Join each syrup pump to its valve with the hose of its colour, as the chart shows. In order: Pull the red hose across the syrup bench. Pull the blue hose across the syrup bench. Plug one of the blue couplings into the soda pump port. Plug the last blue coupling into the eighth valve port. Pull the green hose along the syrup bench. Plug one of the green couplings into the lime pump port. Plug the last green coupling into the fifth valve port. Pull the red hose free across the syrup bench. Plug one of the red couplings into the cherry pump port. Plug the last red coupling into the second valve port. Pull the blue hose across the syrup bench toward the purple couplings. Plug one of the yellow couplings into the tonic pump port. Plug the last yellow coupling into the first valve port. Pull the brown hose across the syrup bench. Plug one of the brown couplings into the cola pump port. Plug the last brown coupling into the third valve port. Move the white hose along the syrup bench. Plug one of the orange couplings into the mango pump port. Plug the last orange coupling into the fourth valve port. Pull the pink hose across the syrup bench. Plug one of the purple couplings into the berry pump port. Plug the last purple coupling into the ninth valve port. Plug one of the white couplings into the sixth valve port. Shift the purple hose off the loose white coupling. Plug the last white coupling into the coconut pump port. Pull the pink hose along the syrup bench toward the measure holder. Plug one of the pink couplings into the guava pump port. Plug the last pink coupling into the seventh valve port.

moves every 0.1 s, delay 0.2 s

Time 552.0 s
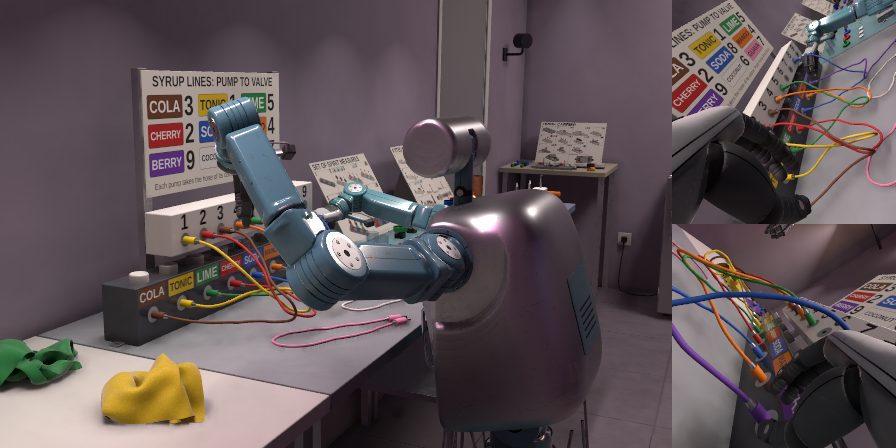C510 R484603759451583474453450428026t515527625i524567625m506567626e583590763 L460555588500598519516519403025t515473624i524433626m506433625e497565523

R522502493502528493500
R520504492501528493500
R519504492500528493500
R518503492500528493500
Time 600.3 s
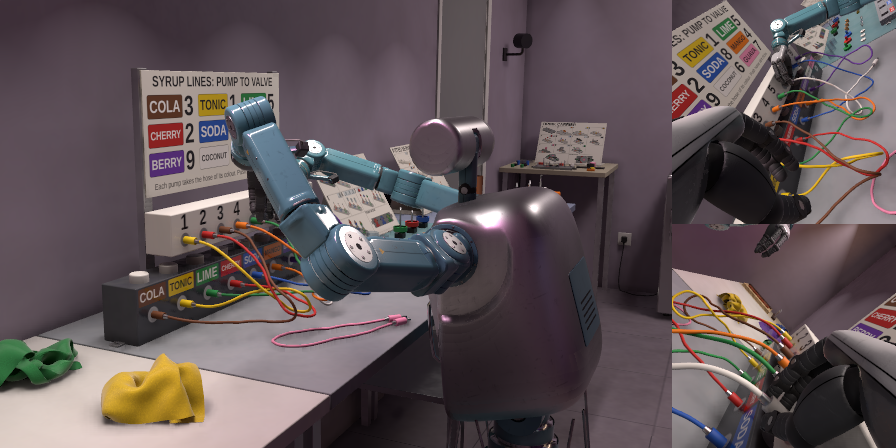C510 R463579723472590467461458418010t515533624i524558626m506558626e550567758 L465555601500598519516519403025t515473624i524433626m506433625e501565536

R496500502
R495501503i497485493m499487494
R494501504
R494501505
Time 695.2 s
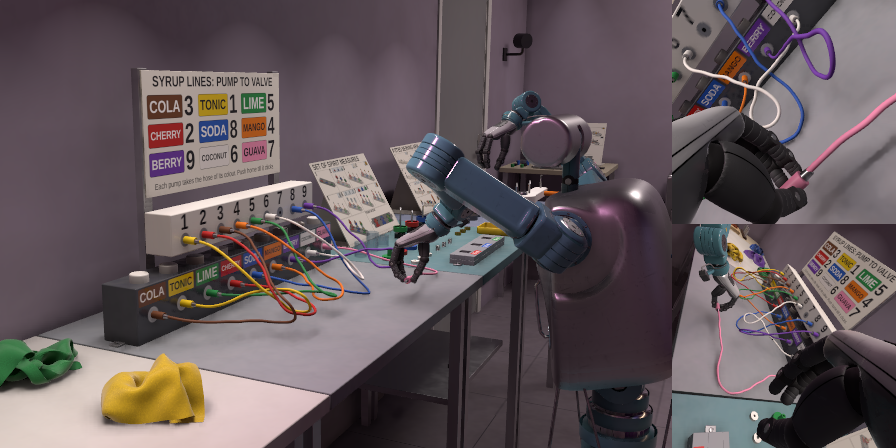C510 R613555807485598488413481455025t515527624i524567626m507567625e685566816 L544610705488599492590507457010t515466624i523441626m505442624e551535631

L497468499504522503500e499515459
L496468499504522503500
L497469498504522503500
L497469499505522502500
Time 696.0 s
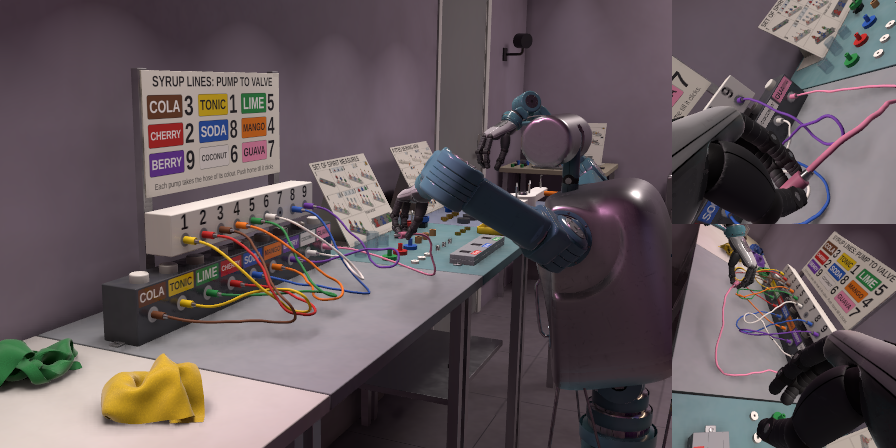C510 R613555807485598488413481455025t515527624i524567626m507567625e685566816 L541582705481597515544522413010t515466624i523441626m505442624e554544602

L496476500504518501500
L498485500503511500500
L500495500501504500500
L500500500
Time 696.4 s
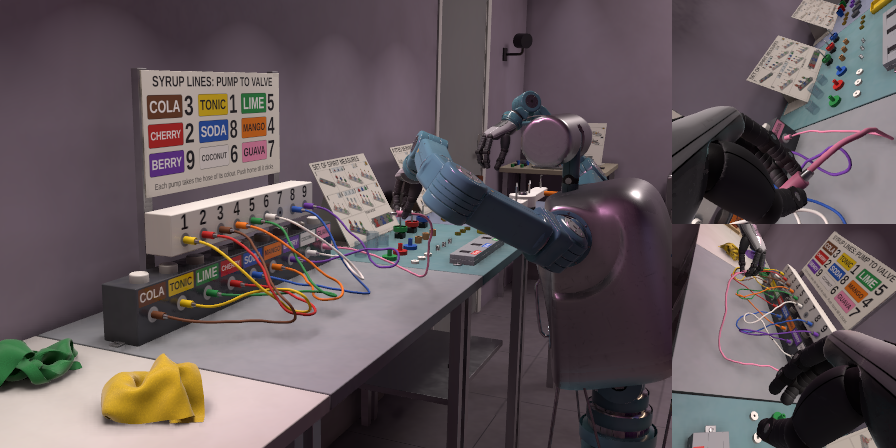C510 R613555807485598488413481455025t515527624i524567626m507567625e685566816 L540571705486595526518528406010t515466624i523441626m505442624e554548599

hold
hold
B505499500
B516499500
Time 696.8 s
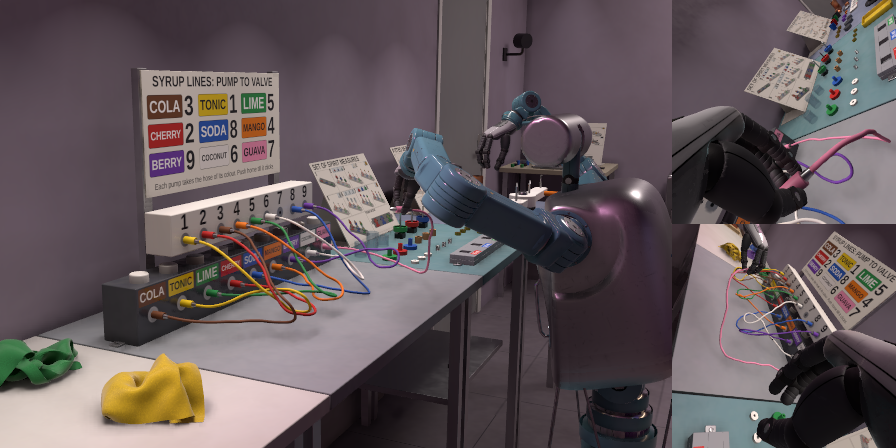C510 R613555807485598488413481455025t515527624i524567626m507567625e685566816 L540570705486595526517529406010t515466624i523441626m505442624e554548599

B531499500
B544498499
B553498499
B556498499
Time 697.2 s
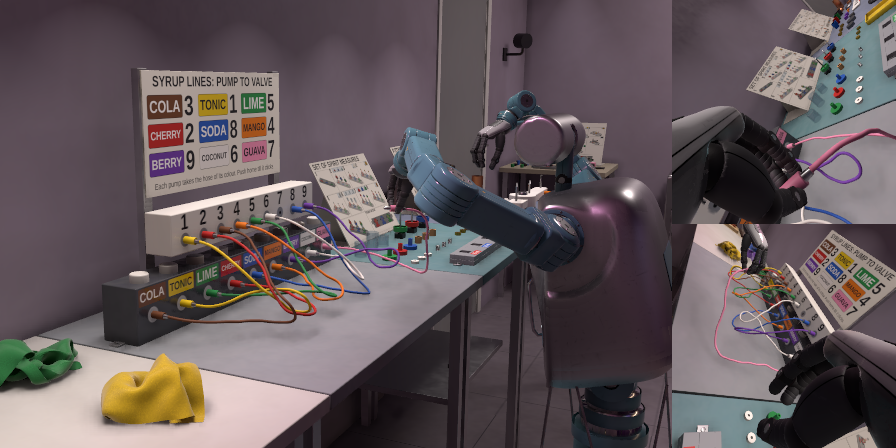C510 R605555811485598488413481455025t515527624i524567626m507567625e675566822 L532570709486595527517529406010t515466624i523441626m505442624e543548605

B553498499
B546498499
B536498500
B522499500
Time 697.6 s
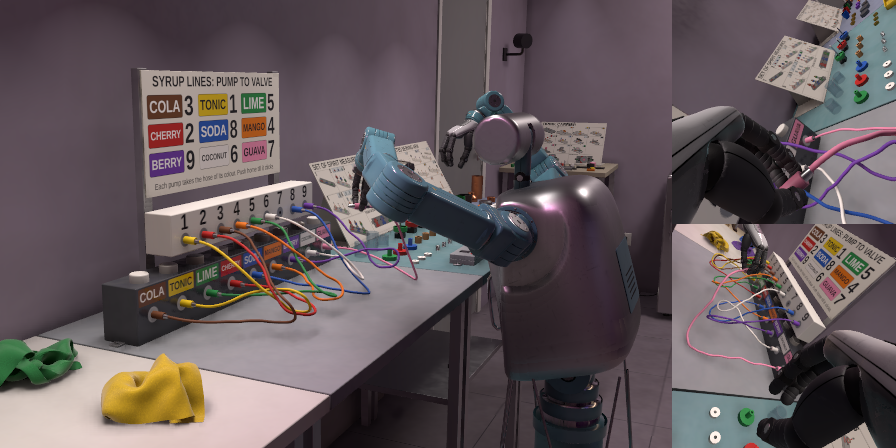C510 R584555823485598488413481455025t515527624i524567626m507567625e654566833 L511570722486595526517528406010t515466624i523441626m505442624e522548617

hold
hold
Lt502475490i498515494m500511496
hold
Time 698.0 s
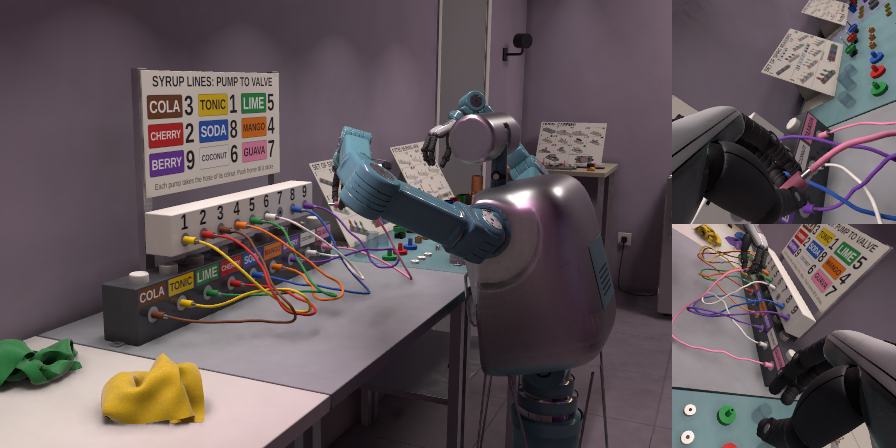C510 R577555827485598488413481455025t515527624i524567626m507567625e650566836 L504570726486595526517528406010t515466624i523441626m505442624e518548620

hold
hold
Lm500512494
L498500501500502500500
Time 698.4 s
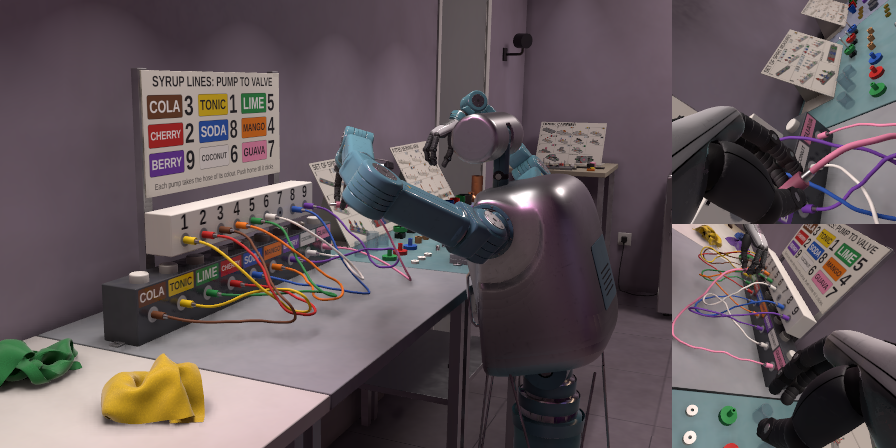C510 R578555827485598488413481455025t515527624i524567626m507567625e650566836 L504570725486595526517529406010t514466623i525442625m506441625e518548620

L492500502502507500500
L487500504503512500500
L484500505503515499500
L482501506503516499500
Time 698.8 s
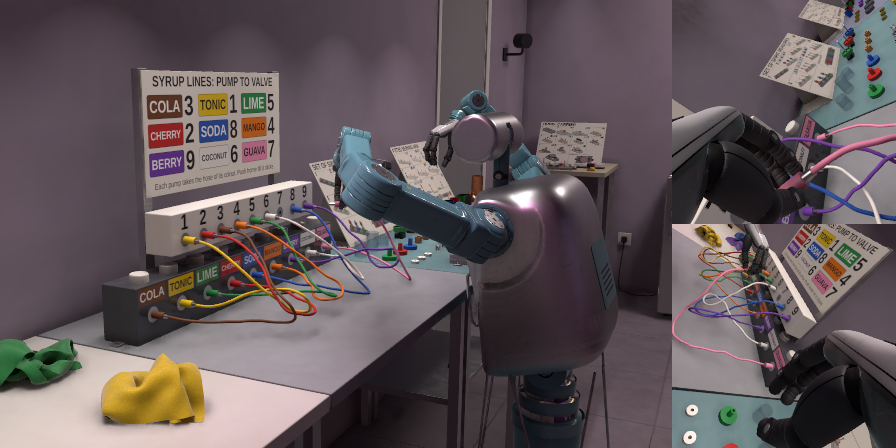C510 R578555827485598488413481455025t515527624i524567626m507567625e650566836 L502570726488595529510530405009t514466624i525442625m507441625e516551620

L480501506504517499500t504475489
L479501506504517499500
L478502508504517499500
L477503510504517499500
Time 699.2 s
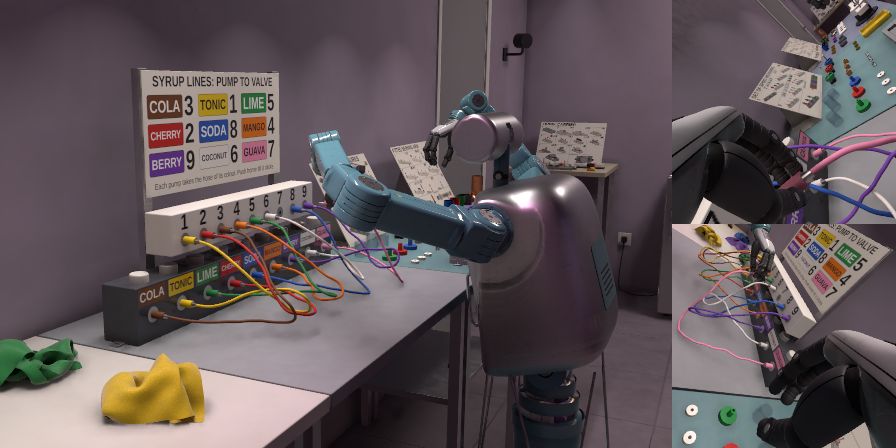C510 R578555827485598488413481455025t515527624i524567626m507567625e650566836 L495570729497593535488535407009t515466623i525442625m507441625e510558626

L474505512504517499500e487510534
L472507513503515499500t505475490m498513493e488507540
L473508515502511499500e491508541
L478508513501507499500e493509537
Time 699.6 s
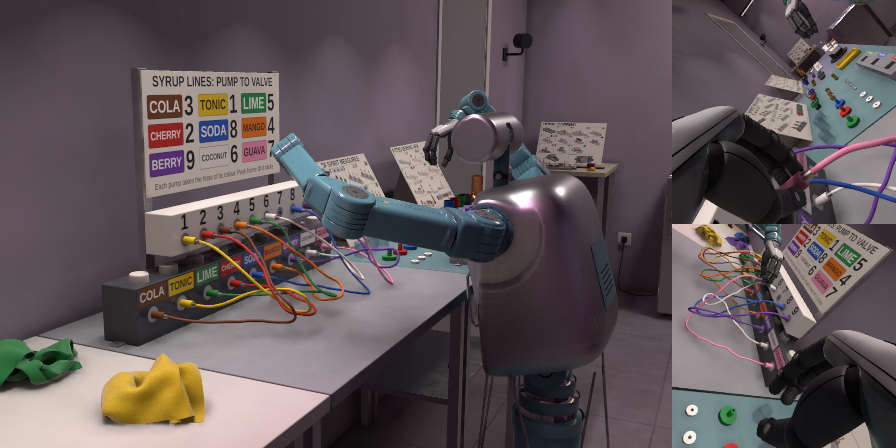C510 R578555827485598488413481455025t515527624i524567626m507567625e650566836 L484572733508591540466541415009t515466623i525442625m507441625e505562641

L488504507
hold
hold
hold
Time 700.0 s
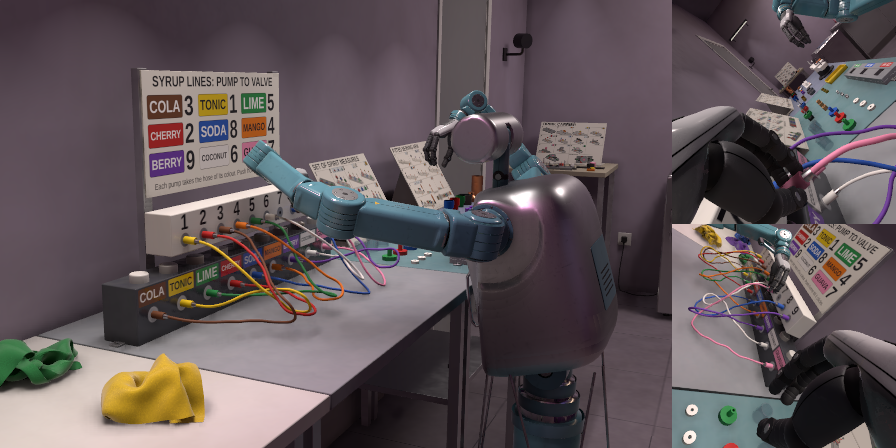C510 R577555827485598488413481455025t515527624i524567626m507567625e650566836 L477574737513590541459542419009t516467624i525442625m507442625e503564651

hold
hold
L500500499
hold
hold
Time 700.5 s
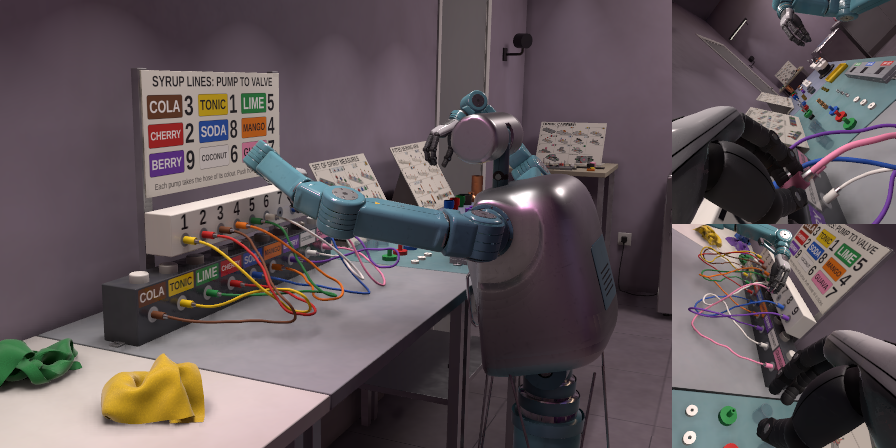C510 R578555827485598488413481455025t515527624i524567626m507567625e650566836 L477574737513591540459542419009t516467624i525442625m507442625e503564650

hold
L493507498500500499500
L487512497499500497500
L486510499
L488504502499501499500
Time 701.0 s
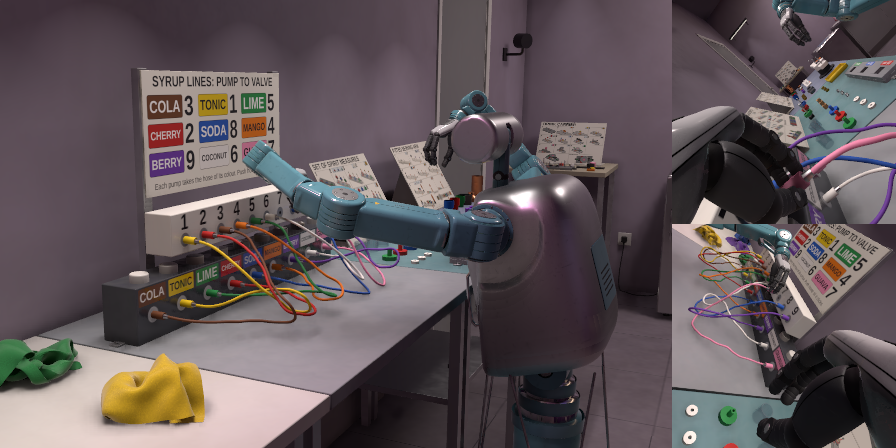C510 R578555827485598488413481455025t515527624i524567626m507567625e650566836 L475576737514590540460542419009t516467624i525442625m507442625e502566652

L492501503
L495501503
L496500502
L496500502
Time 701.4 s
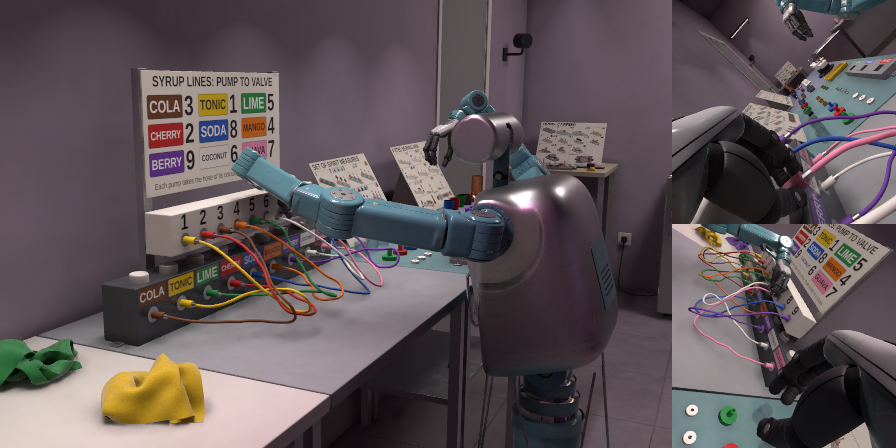C510 R578555827485598488413481455025t515527624i524567626m507567625e650566836 L471578737516591539460542419009t516467624i525442625m507442625e502566658

Le501502504
hold
hold
hold
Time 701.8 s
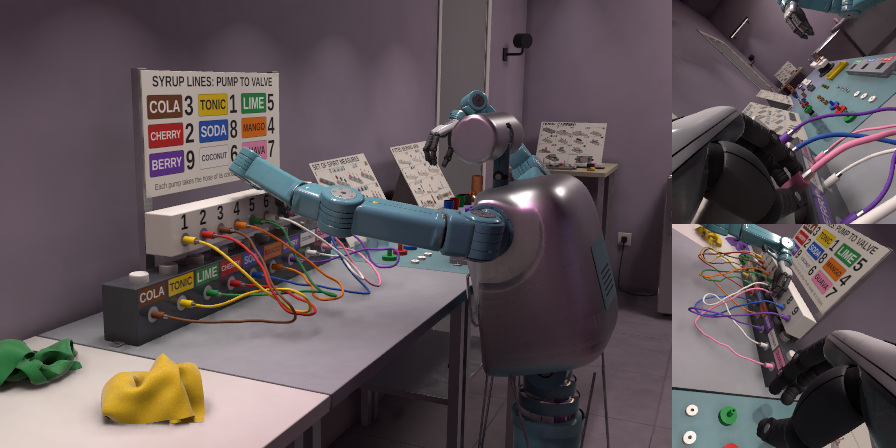C510 R578555827485598488413481455025t515527624i524567626m507567625e650566836 L470578738516591539460542419009t516467624i525442625m507442625e502566660

L499500500500499501500
L497500501501499503500
L496500501502500503500
L495500502502500502500
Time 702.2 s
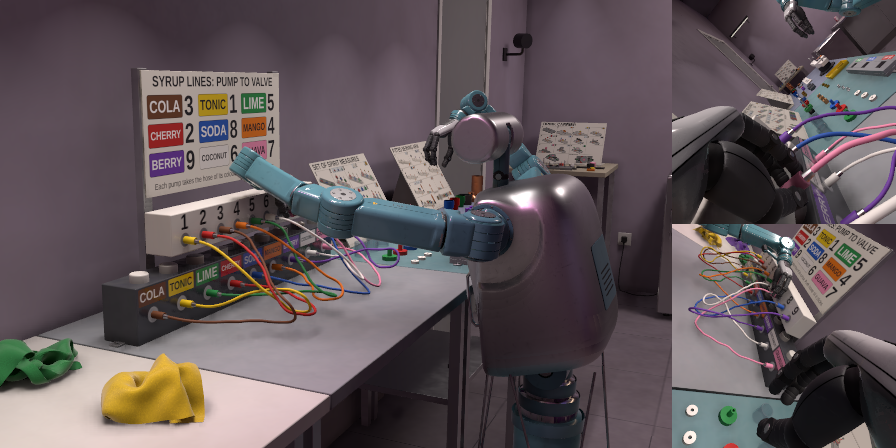C510 R578555827485598488413481455025t515527624i524567626m507567625e650566836 L470578738514591540460542419010t516467624i525442625m507442625e502566659

L494500502
L493501502
L494501502
L493501501
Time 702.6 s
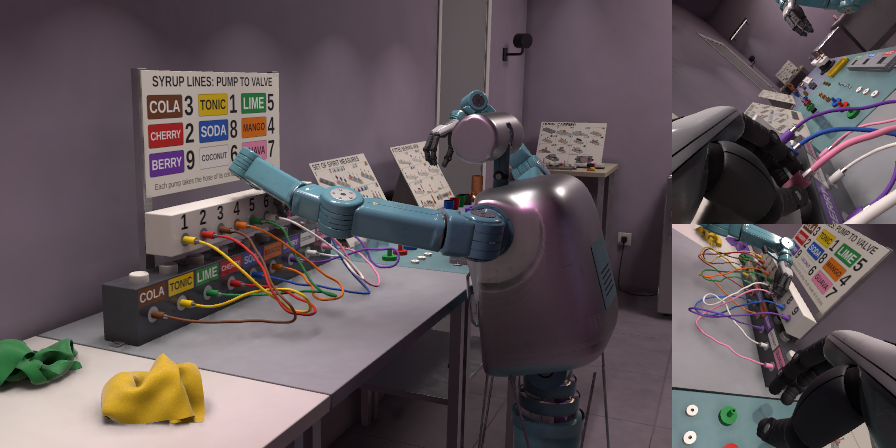C510 R578555827485598488413481455025t515527624i524567626m507567625e650566836 L468578739513590541459543420009t517466624i525442625m507442625e502566661

L494501501
hold
hold
L494501501
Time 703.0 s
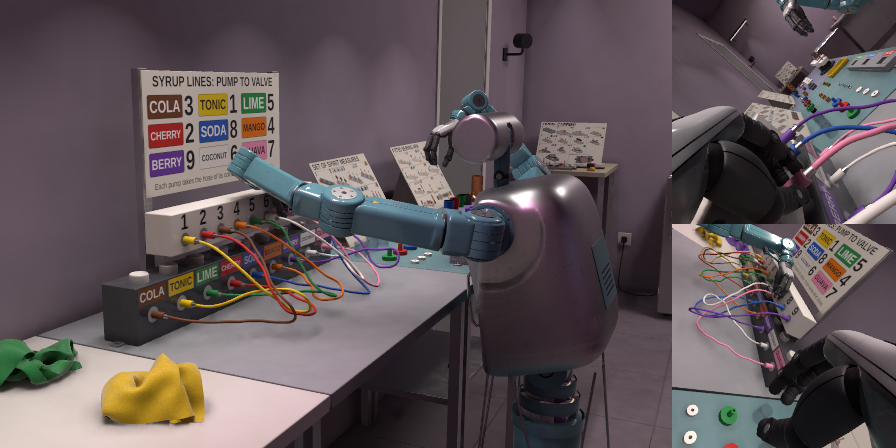C510 R578555827485598488413481455025t515527624i524567626m507567625e650566836 L468578739513590541458543420009t519466624i525441626m507442625e503566662

L493501501499499500500
L492502500
L491502500
L492502500500499500500t499476490i495516494m499512495
Lt498475489i496515494m499512494
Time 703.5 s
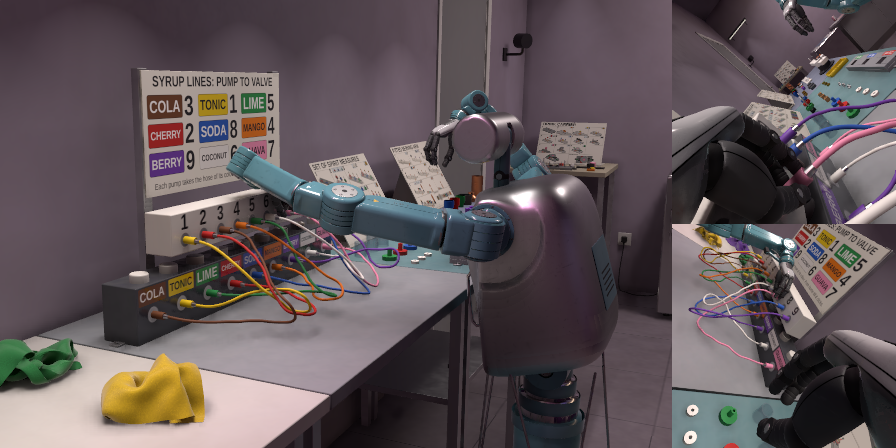C510 R578555827485598488413481455025t515527624i524567626m507567625e650566836 L467578739513591540458542419009t520466624i525441626m507442625e503565666

L493503500
hold
hold
L496502500t499486495i498508497m498508497
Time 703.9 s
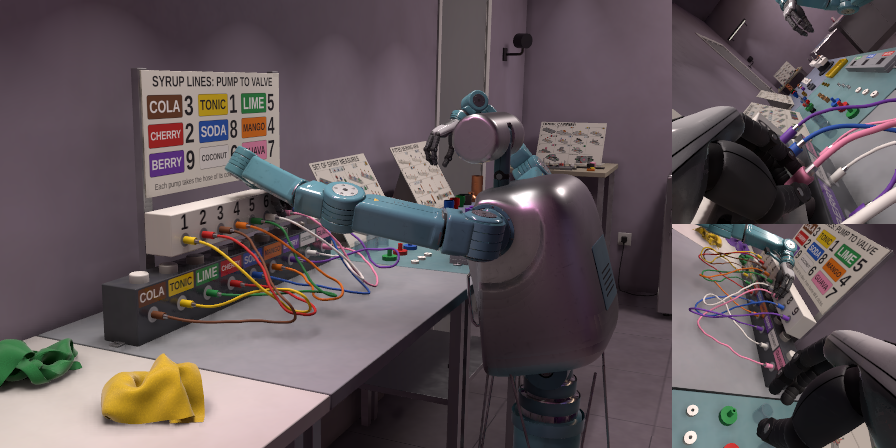C510 R578555827485598488413481455025t515527624i524567626m507567625e650566836 L467578739514591540458542420009t521465623i525441626m508441625e503565666

L498501500t500499500i500501500m500501500
L500501500t500501500i500499500m500499500
L502501499t500501500i500499500m500499500
L505500499501499501500t500501499i499498499m500498499
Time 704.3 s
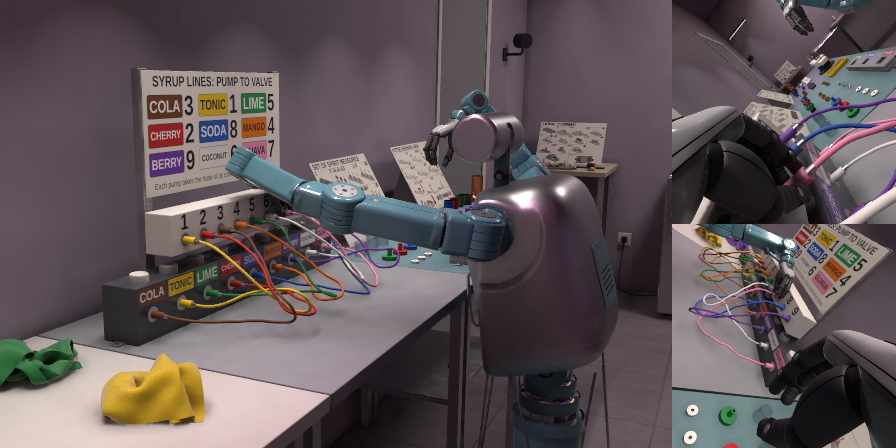C510 R578555827485598488413481455025t515527624i524567626m507567625e650566836 L467578739513591540458542419012t521467624i526440626m508440626e503565664

L506501498t500502500i500498500m500498500
L506501497501499502500t500502500i500498500m500498500
L506501497502499502500
Lt498500500i499498500
